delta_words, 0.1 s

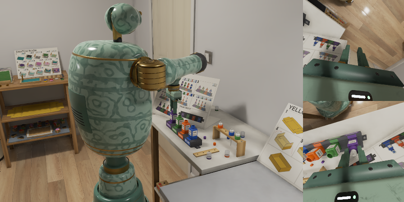R 111 587 1502, 0 100 -1, -36 1 93, 25. L -75 514 1732, 1 100 -1, -70 1 72, 24. Base. Camera 691, -1 33 94, 100 3 0

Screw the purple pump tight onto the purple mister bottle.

R near 1 cw 5 close 25 L right 0 B500500500
